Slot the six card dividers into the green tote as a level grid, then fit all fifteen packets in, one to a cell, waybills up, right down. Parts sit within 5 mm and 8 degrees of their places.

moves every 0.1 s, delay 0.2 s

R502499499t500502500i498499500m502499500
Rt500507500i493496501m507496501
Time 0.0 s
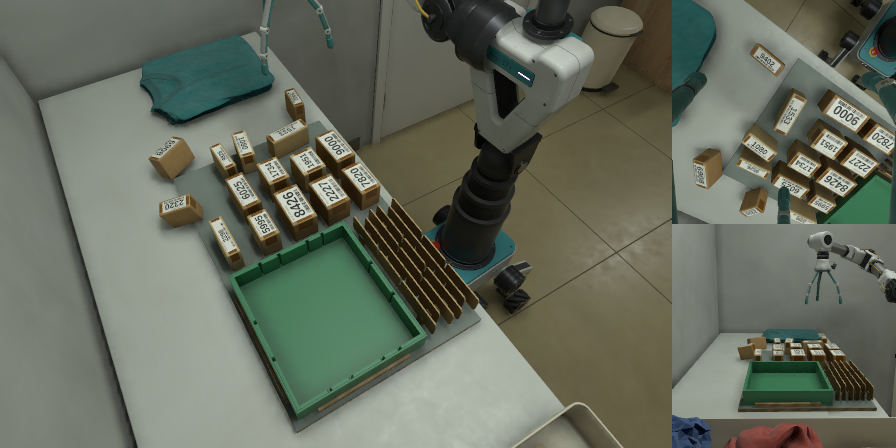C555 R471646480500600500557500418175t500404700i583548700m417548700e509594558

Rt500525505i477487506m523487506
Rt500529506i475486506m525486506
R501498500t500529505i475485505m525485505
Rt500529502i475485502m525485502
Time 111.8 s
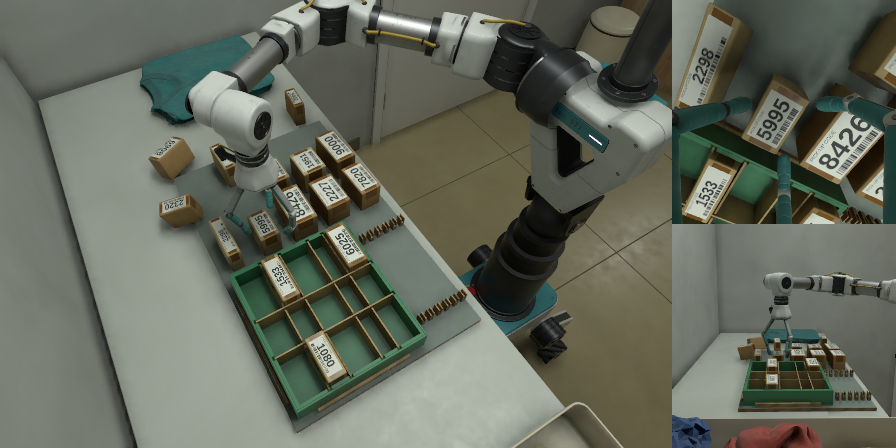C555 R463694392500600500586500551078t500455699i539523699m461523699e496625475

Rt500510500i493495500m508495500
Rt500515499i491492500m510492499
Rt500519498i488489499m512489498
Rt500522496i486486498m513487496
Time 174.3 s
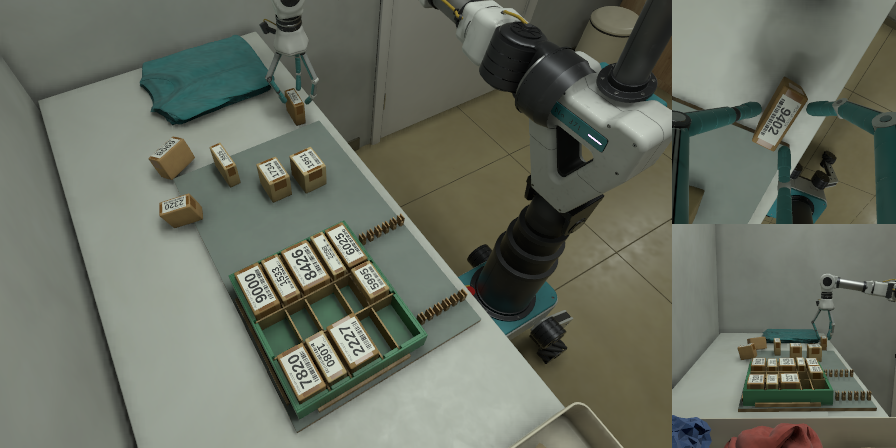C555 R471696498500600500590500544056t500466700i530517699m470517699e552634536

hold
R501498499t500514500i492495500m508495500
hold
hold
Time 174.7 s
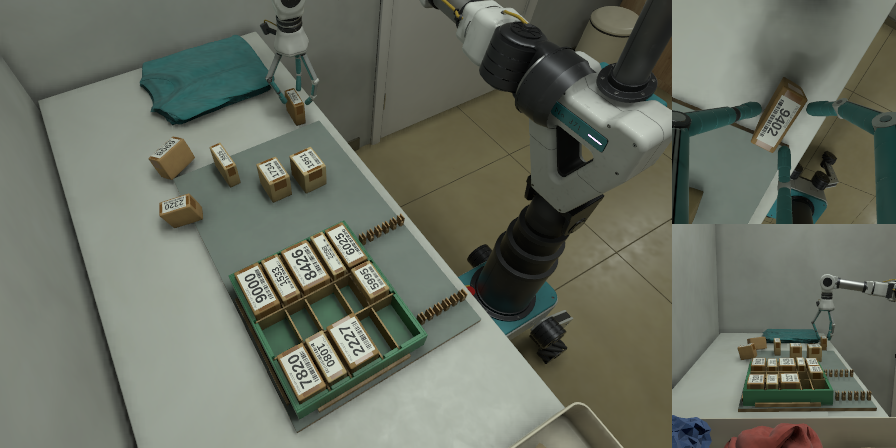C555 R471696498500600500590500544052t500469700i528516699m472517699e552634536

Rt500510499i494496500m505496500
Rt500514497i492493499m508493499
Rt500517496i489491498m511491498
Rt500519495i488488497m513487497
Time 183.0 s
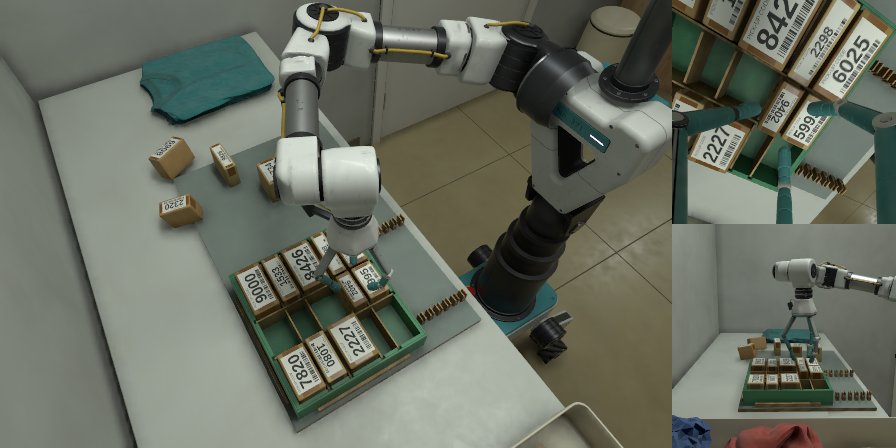C555 R508682352503600502586496551057t500465699i530518700m470518700e494614439

Rm501499500
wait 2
B499499502
B497496509
B493490519
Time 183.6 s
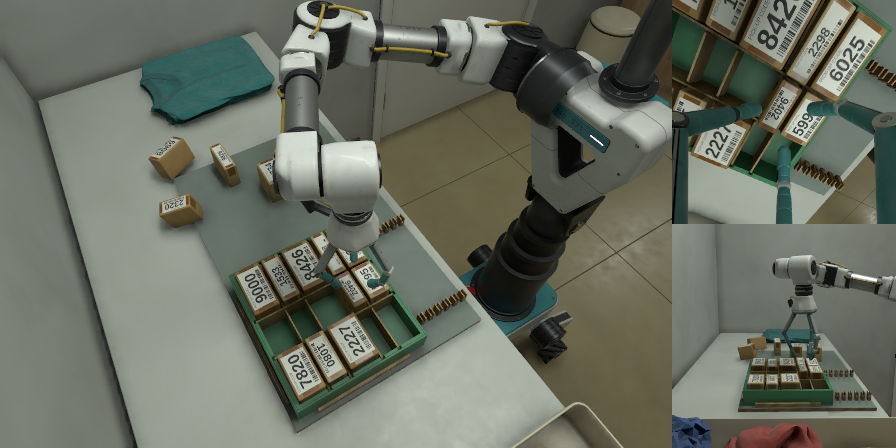C555 R508680353503600502586496551055t500466699i530518699m471517700e494613439

R501499500 B489483529
B485476539
B482471548
B480466557
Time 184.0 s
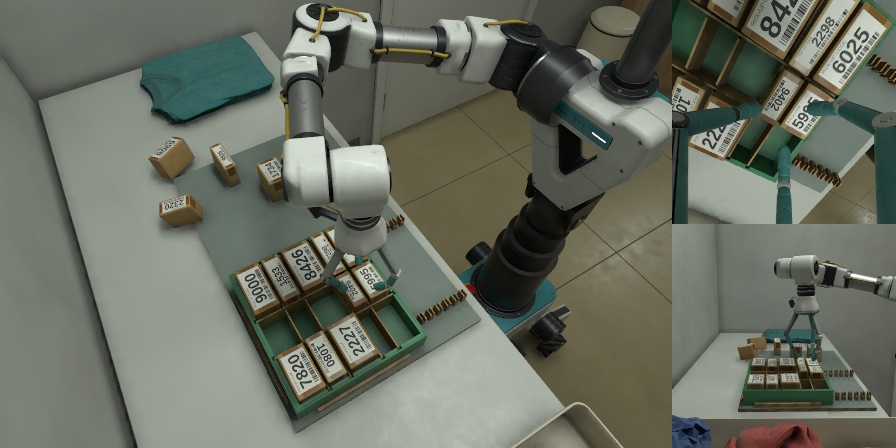C555 R512680351503600503583496555055t500466699i530518699m471517700e493613437

B477463564
B475459570
B474456575
B473453580
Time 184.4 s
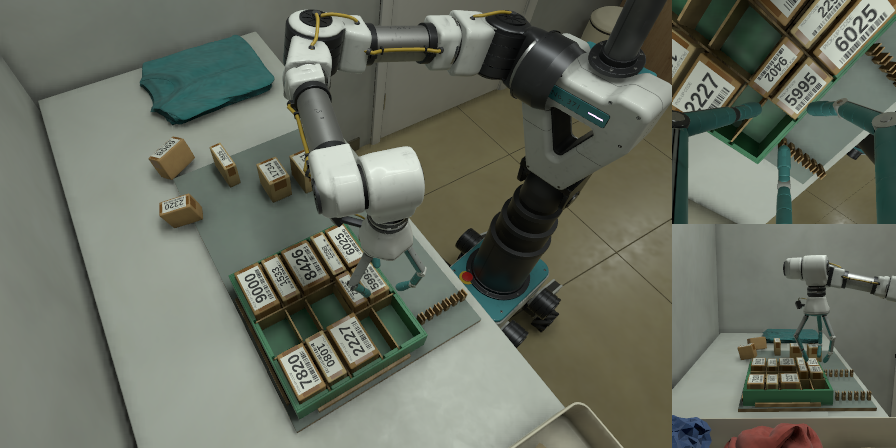C555 R524680349503600503572496570055t500466699i530518699m471517700e490614429

B472451582
B471450583
B471450583
B471451582
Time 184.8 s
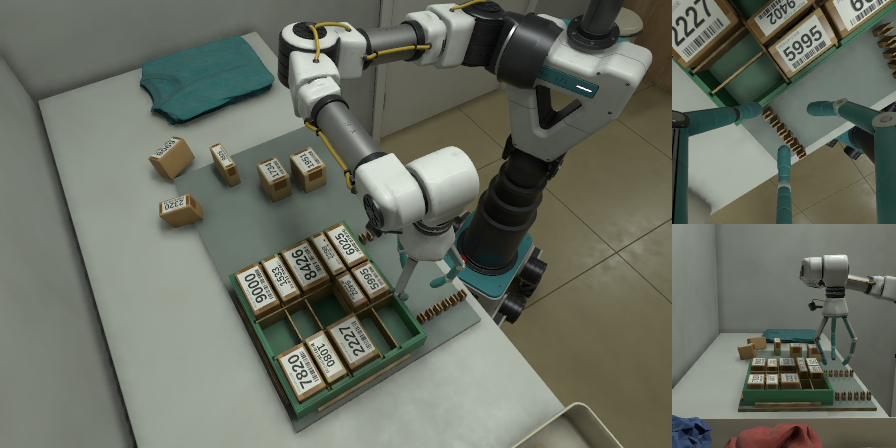C555 R538680350502600504556496583055t500466699i530518699m471517700e488614422

B473453580
B474456576
B476459570
B477462564
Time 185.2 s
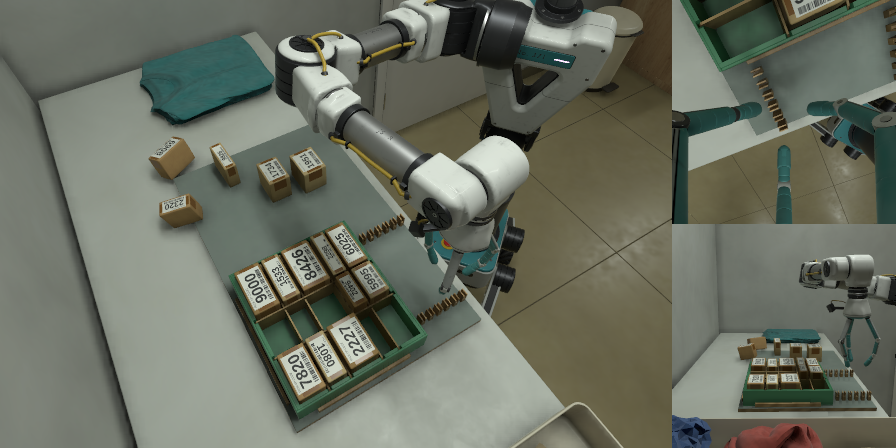C555 R554680354501600504535496594055t500466699i530518699m471517700e488614412

B480466557
B482472548
B486477539
B489483530
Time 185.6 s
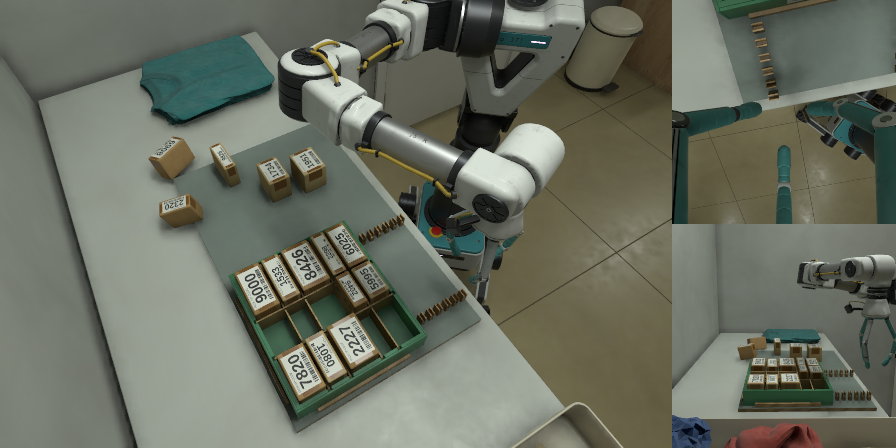C555 R566680360500600504516496599055t500466699i530518699m471517700e491613404

B493489520
B496495509
hold
hold
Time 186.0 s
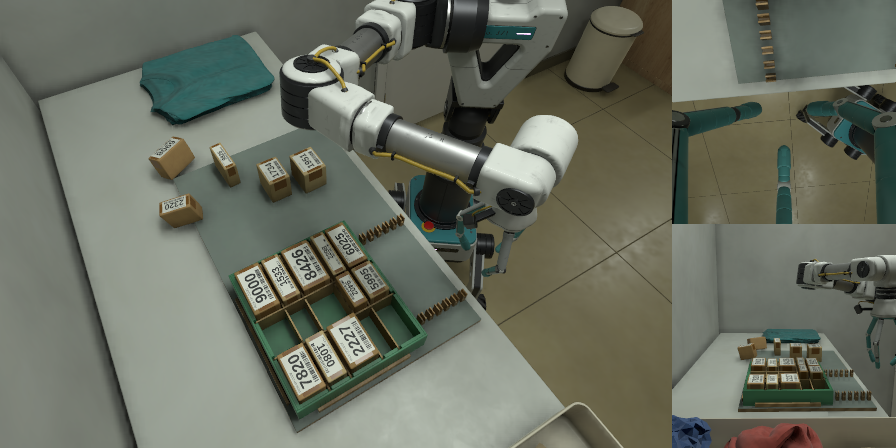C555 R571680364500600504507496600055t500466699i530518699m471517700e492613401

hold
hold
R492496503t500498500i501500500m498501500
R481494506500499499500t500495500i504502500m496503500
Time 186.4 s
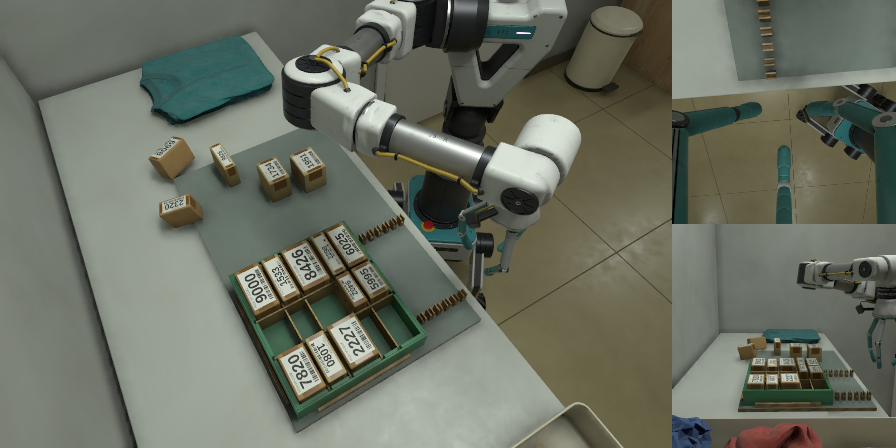C555 R571680364500600504507496600055t500466699i530518699m471517700e492613401

R461494511500498498500
R442495516500497497500
R426497521500497497500
R416498523501496497500m499500500
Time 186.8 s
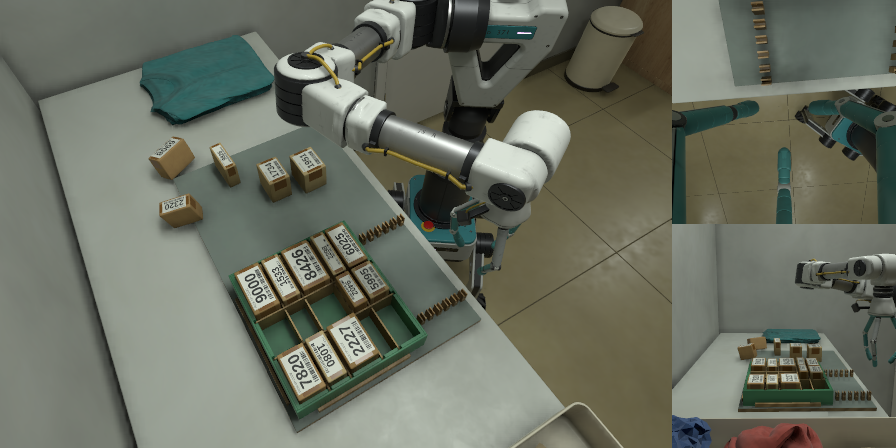C555 R566679365501600504506496600063t500462699i533519699m468519700e487614404

R411499525501496497500e438514565
R410499525501496497500e443513570
R410499525501496497500e449514573
R410498525501496497500e457512573
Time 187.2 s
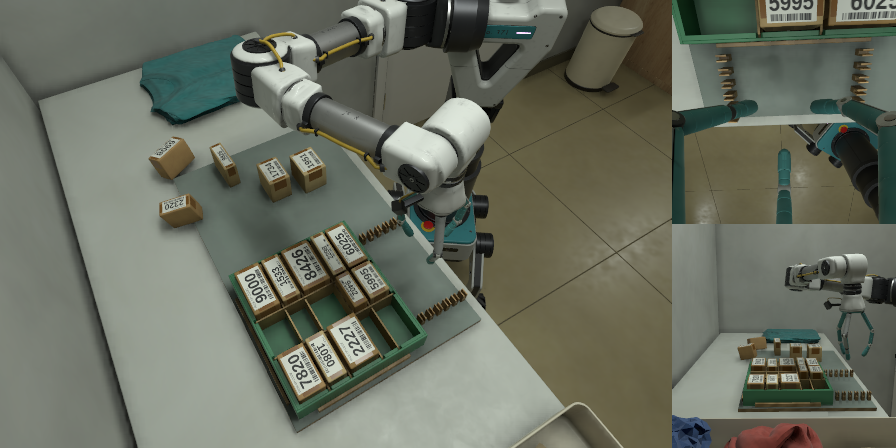C555 R537679372505600504501496600065t500461699i534520699m467520700e462618426

R409499525501496497500
R409499524501496496500
R409499525502495497500
R409499525502495497500
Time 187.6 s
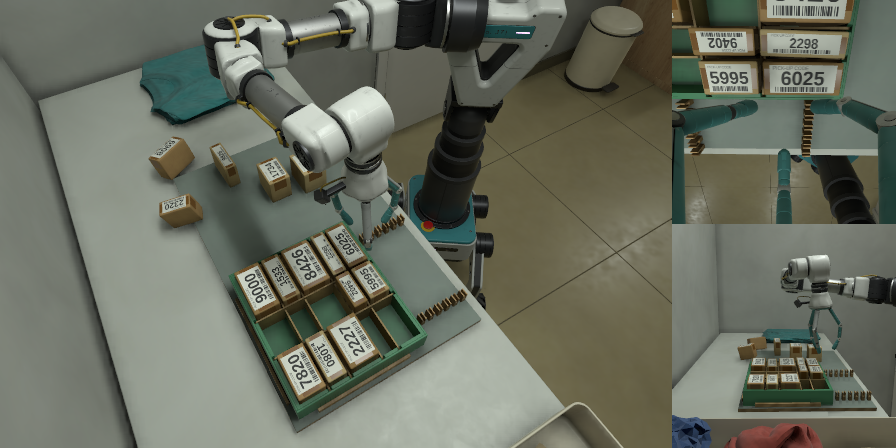C555 R511678378509600505497495600065t500461699i534520699m467519700e451621444

R410499525501495497500
R409499525501496497500
R409499525501496497500
R409499525501496497500
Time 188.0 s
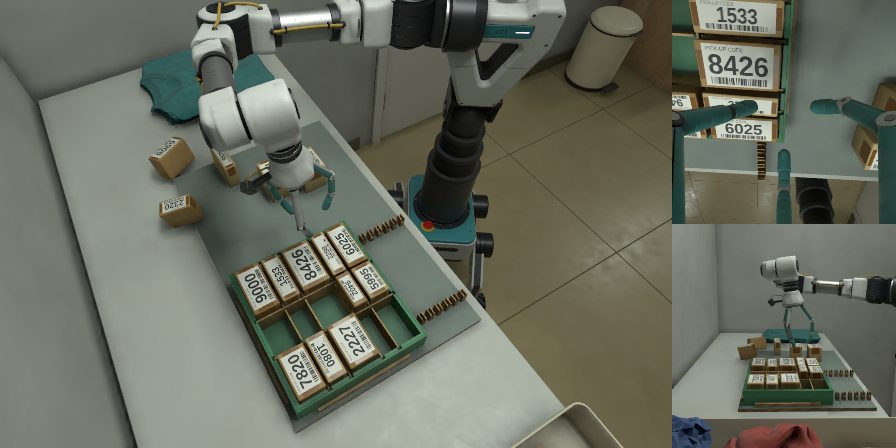C555 R482678386513599507492494599065t500461699i534520699m467519700e445626463

R409499524501496497500
R409499525501496497500
R409499525501496497500
R410500525501496498500
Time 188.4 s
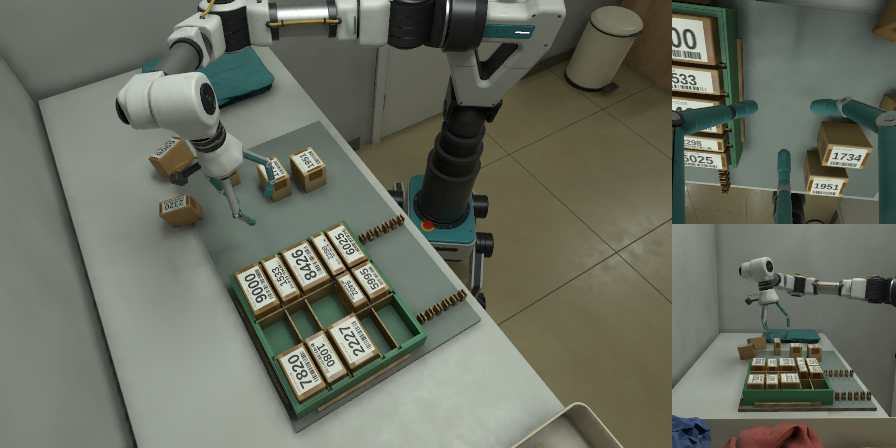C555 R452679393517598509487493599065t500461699i534520699m466519700e443628474

R414508523501496498500e501496483
R422516521501496499500e502495476
R438521517501496499500e503496475
R456520513
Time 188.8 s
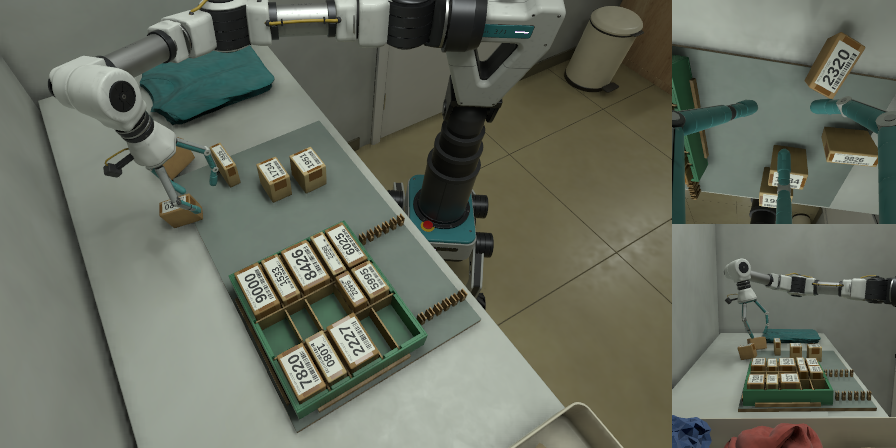C555 R423679400521597511483493598065t500461699i534520699m466519700e443628473

R476513507
R490506504
hold
R501499501
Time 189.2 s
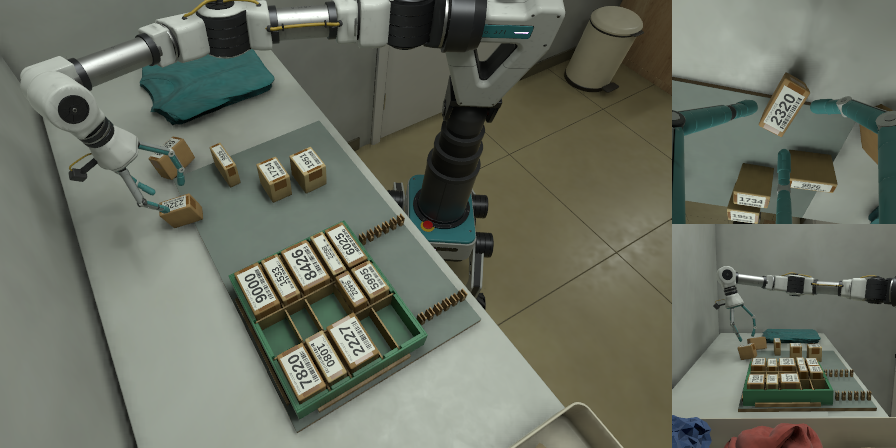C555 R405686405523597512480492598065t500461699i534520699m466519700e444627467

hold
hold
R505503503
R508508506
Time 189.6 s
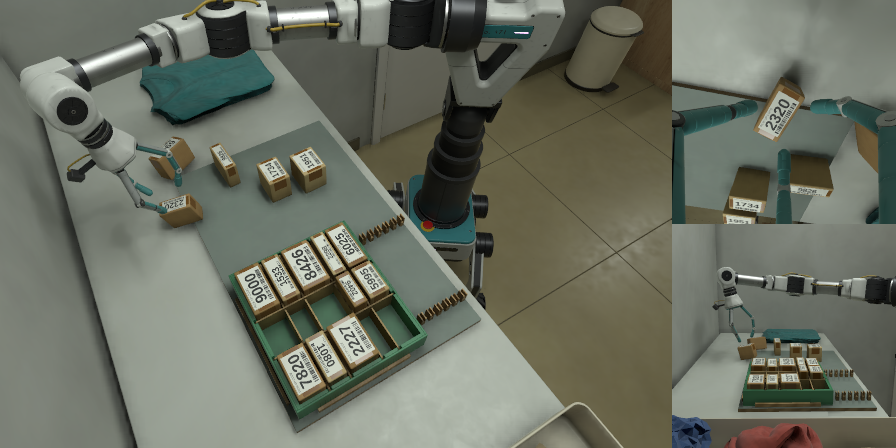C555 R405687405522597512479492598065t500461699i534520699m466519700e444627468

R509515508501500500500
R508518507
R507515505
R505510503
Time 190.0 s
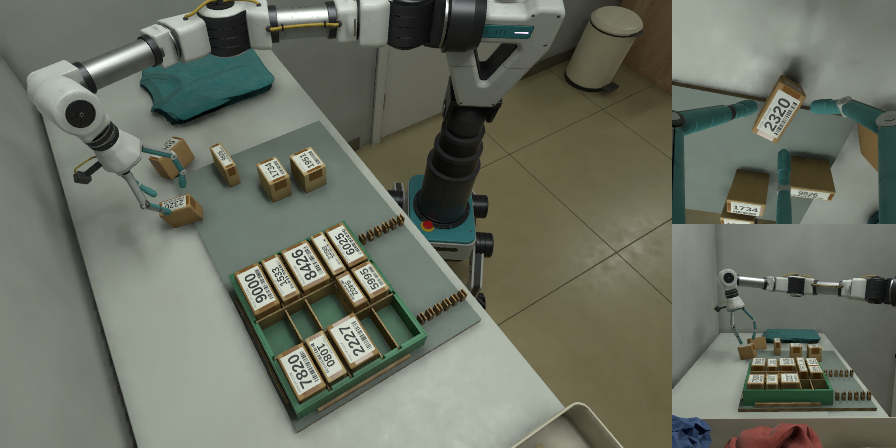C555 R407690406522597513479492597065t500461699i534520699m466519700e443628470

R504508503
R504508503
R504507502
hold
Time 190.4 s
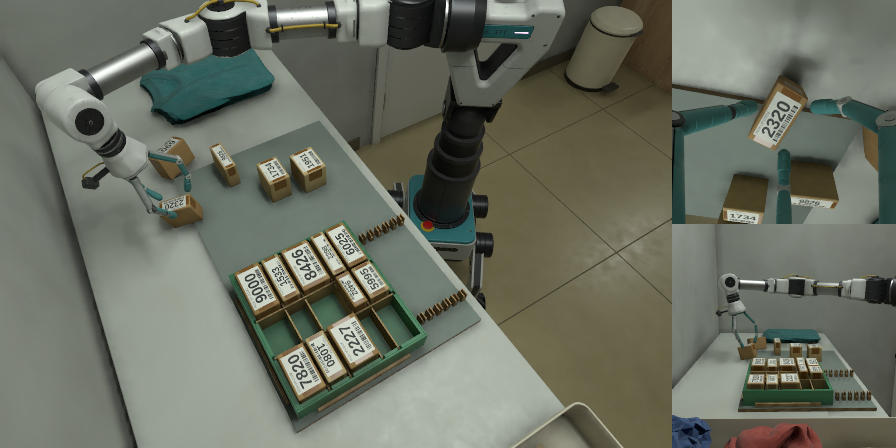C555 R408695407522597513479491597065t500461699i534520699m466519700e443629472

hold
hold
hold
Rt500514500i491495500m508495500
hold
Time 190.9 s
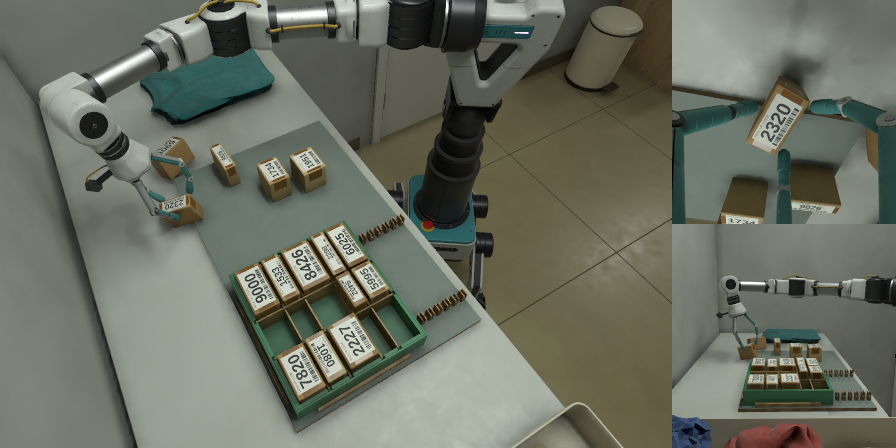C555 R408696407522597513479491597065t500461699i534520699m466519700e443629473

Rm507496500
Rt500511500i495496500m506496500
Rt500515499i493493499m509493499
Rt500517498i492491498m511491497
Rt500521496i490488497m513488496
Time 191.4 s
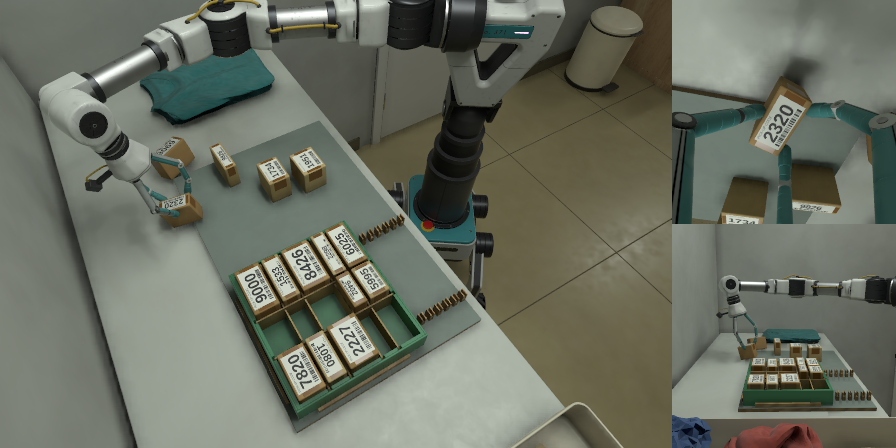C555 R408696407522597513479492597050t500471701i527517700m472518700e443629473

Rt500523494i488486496m513484495
Rt500522493i487483494m513482494
hold
hold
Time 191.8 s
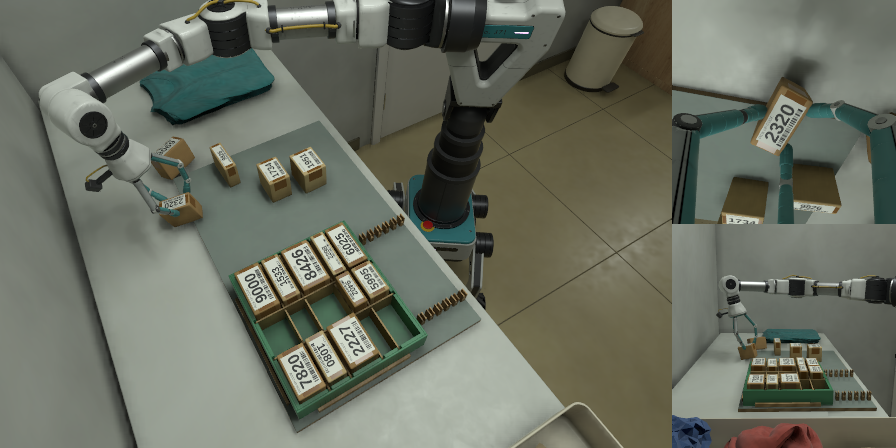C555 R408696407522597513479492597047t500473701i527517700m474518700e443629473

hold
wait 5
R501487500
R501474500
R502455500
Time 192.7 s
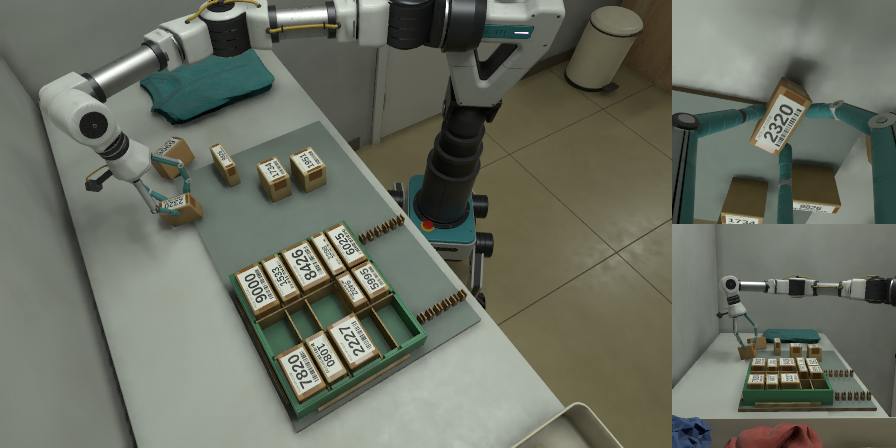C555 R408696407522597513479491597046t500472701i526516699m475517699e443629473

R502443502
R502445501
R502454501
R502469501
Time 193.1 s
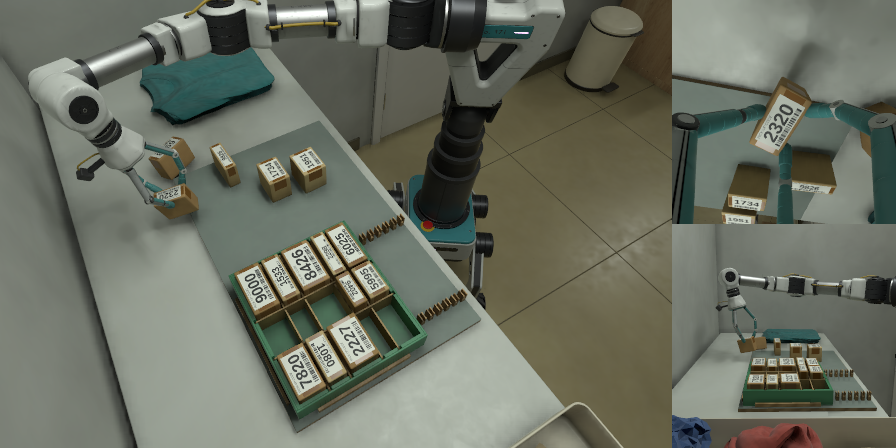C555 R408685407522597513479492598046t500472701i526516699m475517699e443627472

R502481501
Re501487497
R502496502
Re502494496
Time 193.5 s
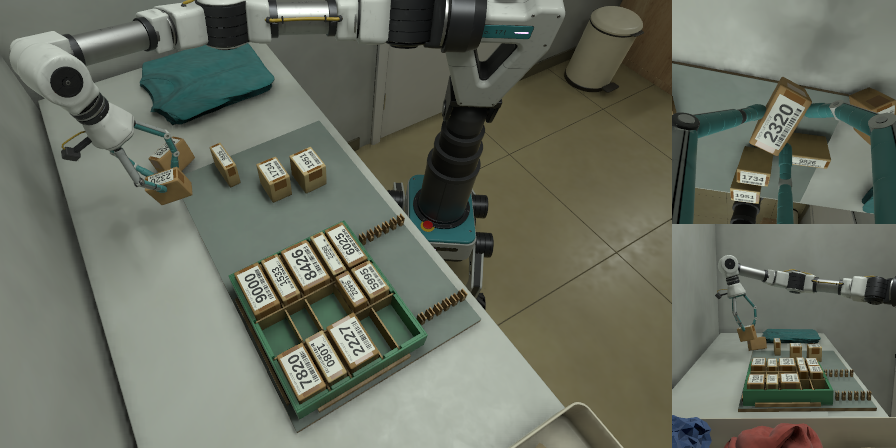C555 R408674407522597513479492597046t500472701i526516699m475517699e444623470

hold
hold
hold
hold
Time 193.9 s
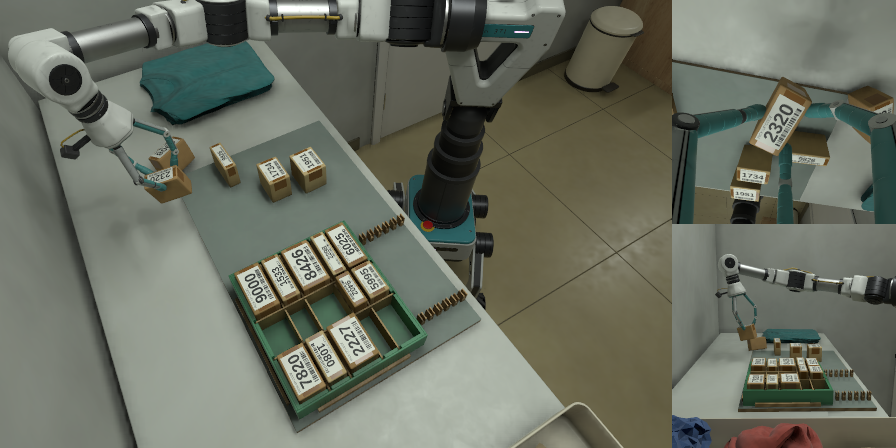C555 R408673407522597513479491597046t500472701i526516699m475517699e444621470

R508491496499503501500
R516484490499506502500
R531479477498513504500e502493497
R545480465498519506500e501494496
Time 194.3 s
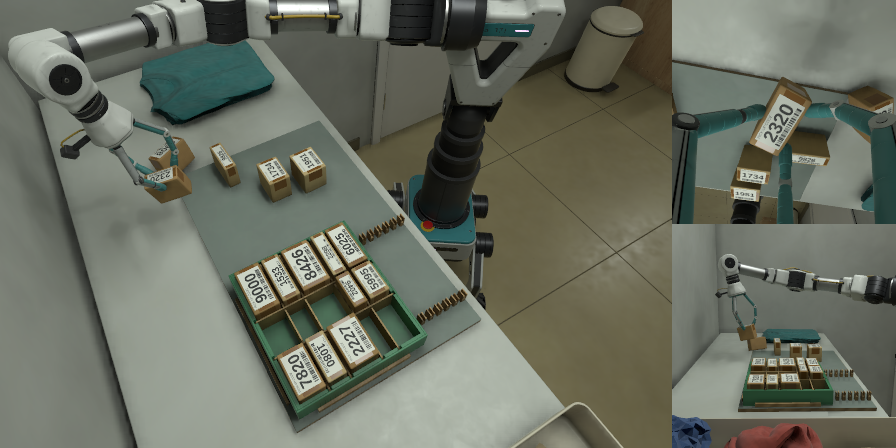C555 R408673407522597513480491598046t500472701i526516699m475517699e444621470

R557486453498524507500e502493493
R565491447498528508500
R569496444499530508500
R571497443499531508500
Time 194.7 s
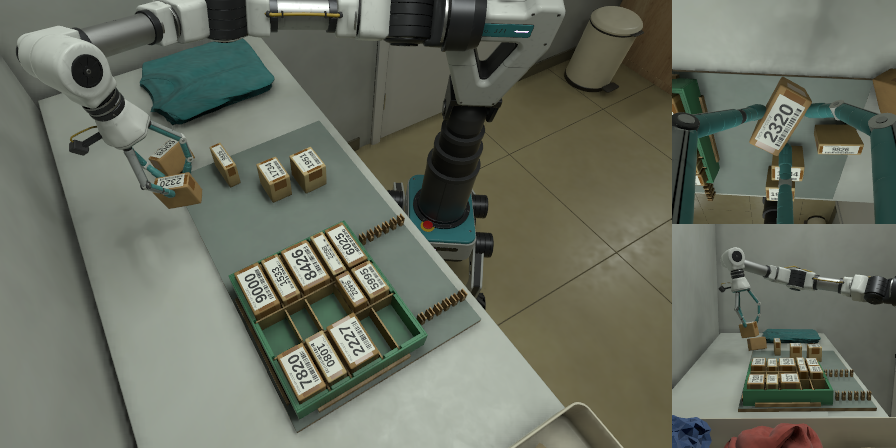C555 R420667397518598508498493600046t500472701i526516699m475517699e444619470

R571498442500531508500
R571499442501531508500e515478456
R571499441501531509500e520475447
R571498441502531509500
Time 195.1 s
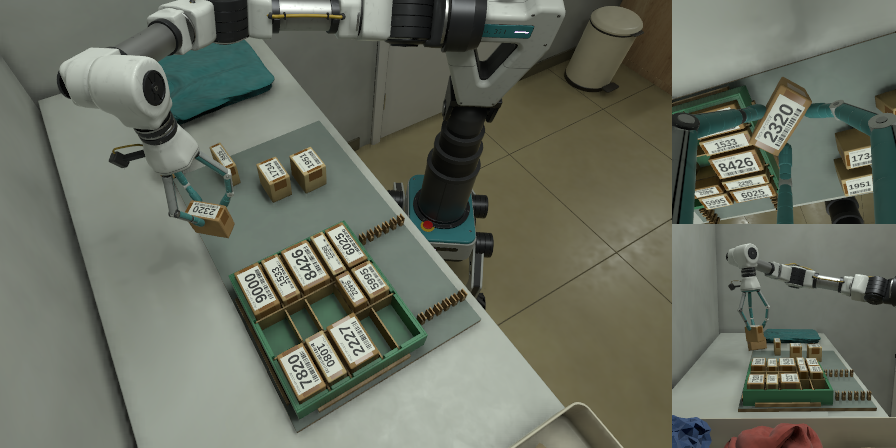C555 R444667376508600502535495594046t500472701i526516699m475517699e447614459

R571497441503531508500
R570499441503531508500
R566500443504530507500
R561500447504527506500
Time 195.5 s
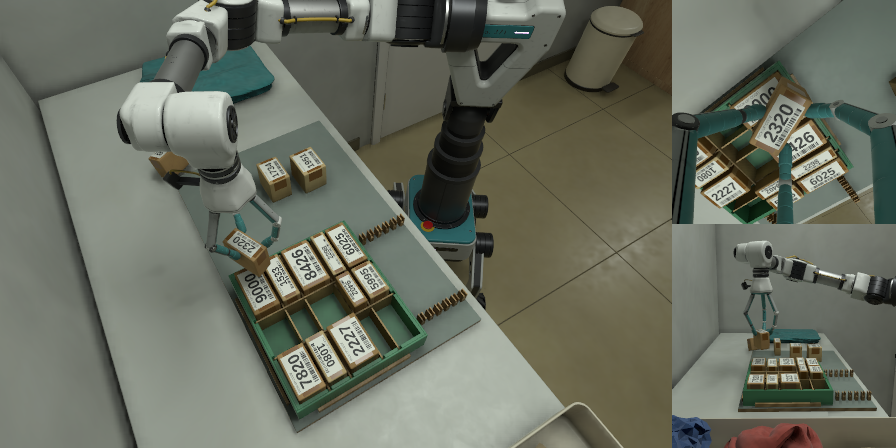C555 R463666359500600504561497579046t500472701i526516699m475517699e454607445

R549502459503521505500
R535507472502515504500
R520519485501509502500
R509530494
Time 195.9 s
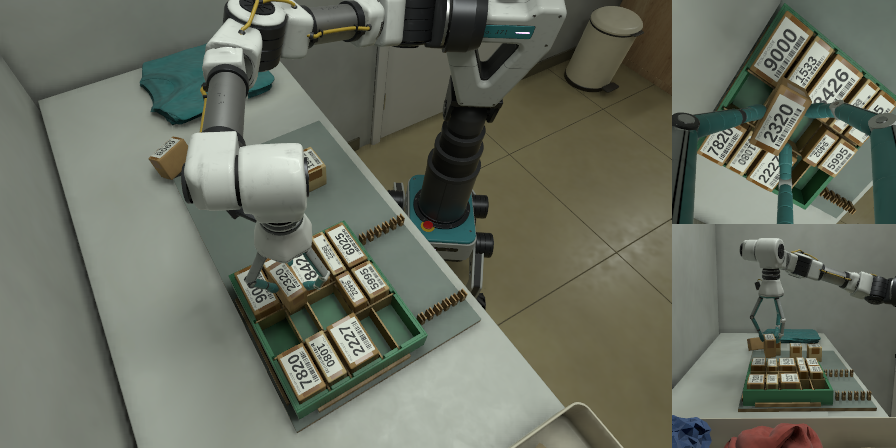C555 R482667342495599510582499557046t500472701i526516699m475517699e469603423

R503534499
R501529501499500500500e497510498
R501517502e498505500
R501507502e499503500
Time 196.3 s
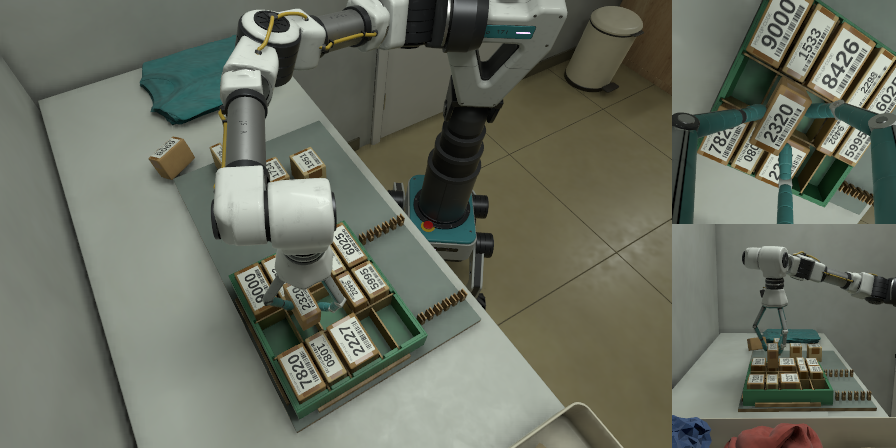C555 R487675338494599511587500550046t500472701i526516699m475517699e473606418

hold
hold
hold
hold
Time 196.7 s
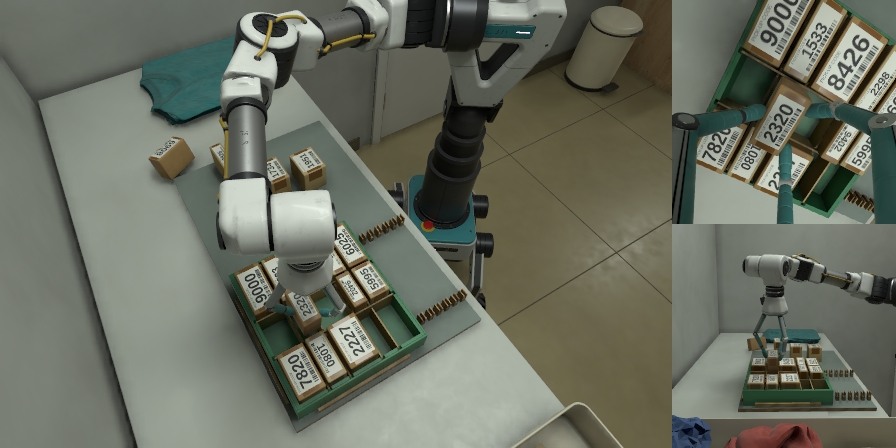C555 R487680338494599511586500550046t500472701i526516699m475517699e472607418

hold
hold
hold
R501498502
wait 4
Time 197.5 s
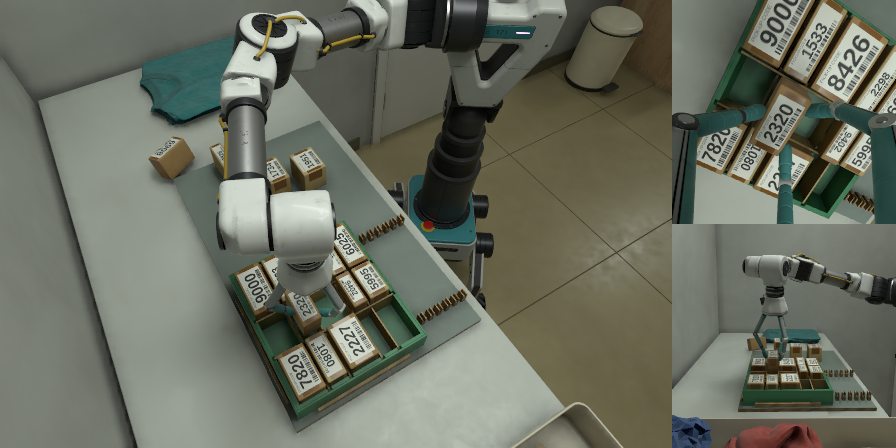C555 R487680338494599510586500550046t500472701i526516699m475517699e472607418

R501500501
R500501500
R500505500
R501508500
R502508500
R502505499
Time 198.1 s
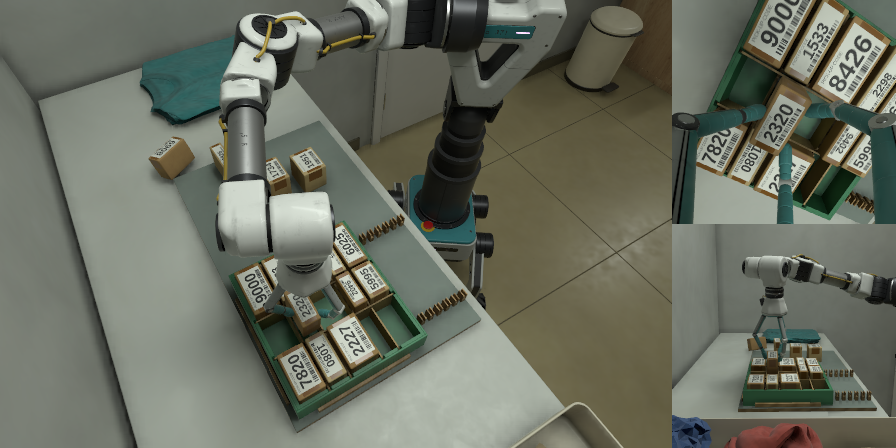C555 R487681338494599511586500550046t500472701i526516699m475517699e472607418

R502505499
R502507500499500500500
R500511504496500498500
R497514508492500496500
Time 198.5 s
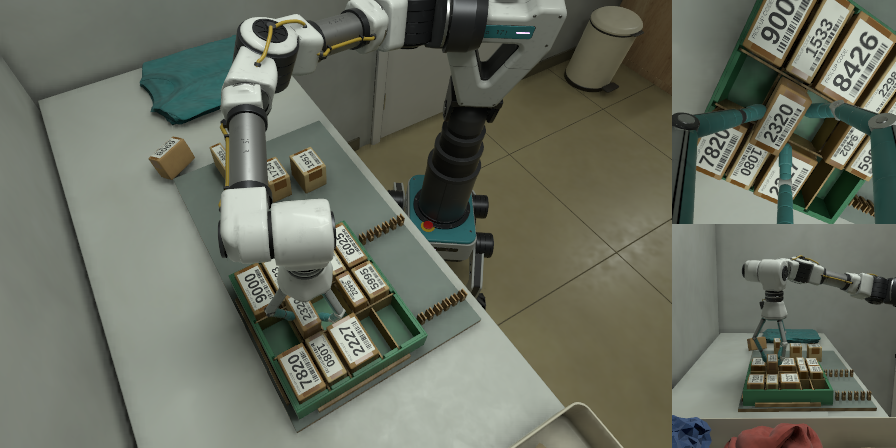C555 R487684337494599511586500550046t500472701i526516699m475517699e472608418

R496518510491500495500
R497521509492500495500
R499519506495500497500
R501514503
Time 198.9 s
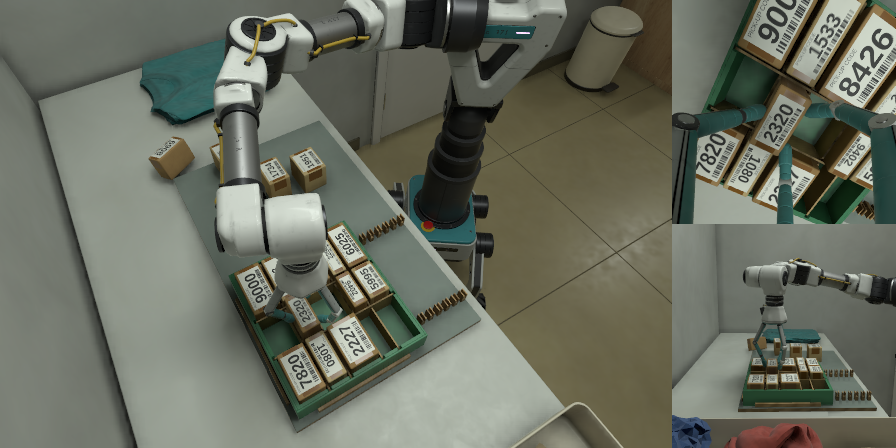C555 R486689339498600503586501550046t500472701i526516699m475517699e467611422

R501507501
hold
hold
hold
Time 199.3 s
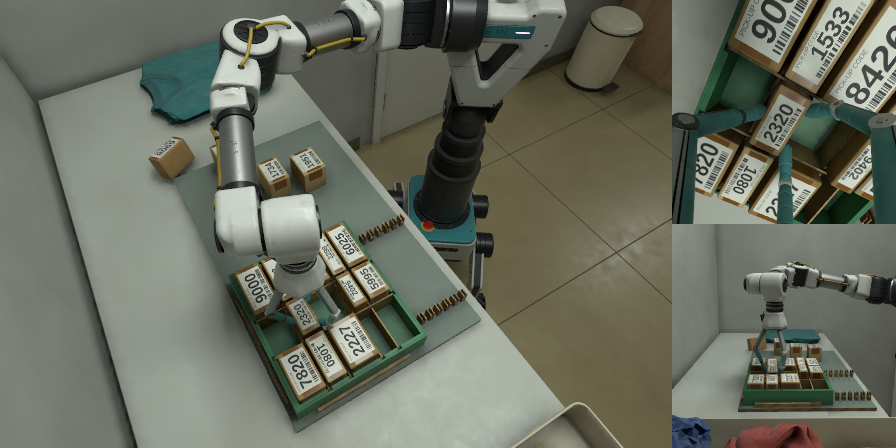C555 R486694339500600500586500550046t500472701i526516699m475517699e463613426

hold
Rt500503499i499499500m500498500
R501497502t500501500m500499500
R501495502t500499500i501500500m499500500
R501491502i501500500
R501478501t500499500i502500500m499500500
R501464501t500499500i502500500m498501500
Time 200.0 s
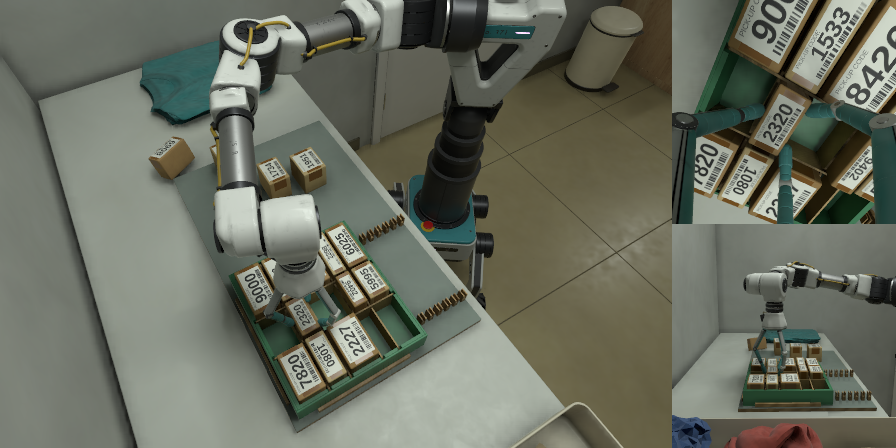C555 R486693339500600500586500550051t500469701i527517700m473518700e463613426

R500456503500499500500t500494499i505502500m495502500
R496458508500496501500t500488499i509505500m490504500
R486470520499490502500t500487499i511506500m489505500
R474483534499483503500t500493499i507503500m493503500e479497534
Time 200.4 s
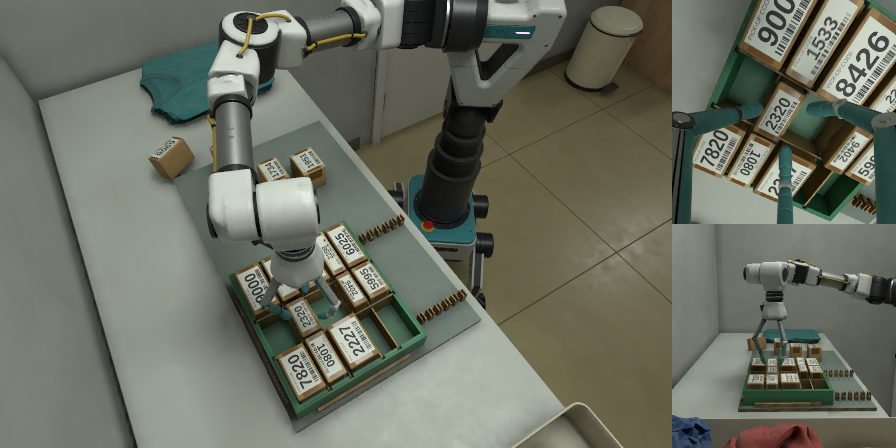C555 R485684339500600500586500551058t500465701i530518700m470519700e464611426

R460492551498475503500i502501500m498501500e467506554
R450496564497468504500e461514571
R444498571496464504500e461522581
R442499574496462504500
